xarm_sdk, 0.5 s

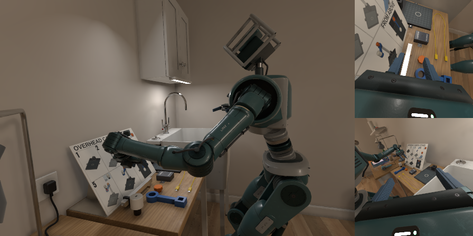R 273 -347 1068, 53 83 -16, 84 -54 0, 110. L 511 310 887, 7 -75 -66, -100 -10 1, 50. Base. Camera 44 946 1169, 40 -91 -11, -92 -39 -5
right.set_servo_cartesian([272.5, -347.1, 1068.2, -178.4, -80.8, 56.1])
right.set_gripper_position(850)
left.set_servo_cartesian([510.8, 310.4, 887.3, 179.1, -48.9, -83.9])
left.set_gripper_position(389)
base.move(0.0, 0.0, 0.0)

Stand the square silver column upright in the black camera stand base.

left.set_servo_cartesian([527.8, 303.8, 814.3, 179.4, -41.9, -85.2])
base.move(-0.1, 0.2, 0.0)
